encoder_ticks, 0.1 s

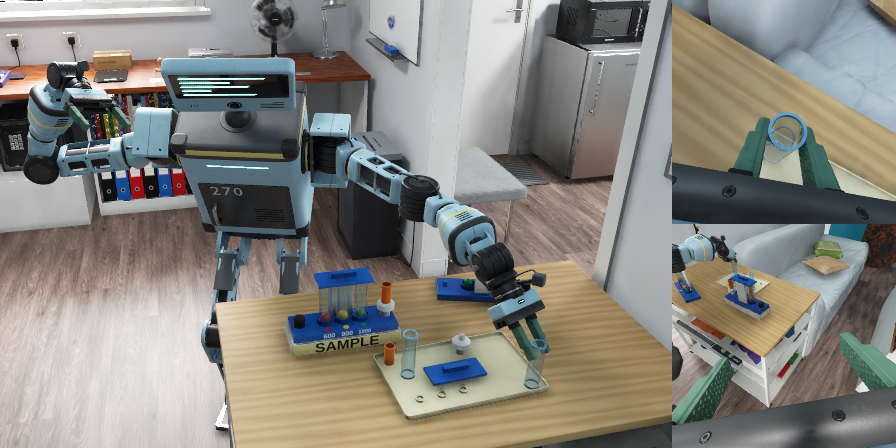R joints 65 75 39 132 -54 85 -2, 305 -296 422, 58 70 -42, 81 -53 25, 110. L joints 115 51 -85 26 -108 42 22, 690 741 95, 56 46 -69, 63 -77 0, 31. Torso joints 337. Base. Camera 1865 409 975, -89 -7 -46, -9 100 1
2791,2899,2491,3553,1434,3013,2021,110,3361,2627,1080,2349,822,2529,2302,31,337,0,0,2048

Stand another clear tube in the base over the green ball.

2792,2899,2491,3553,1435,3014,2021,110,3377,2655,1066,2408,796,2550,2348,25,337,0,0,2048
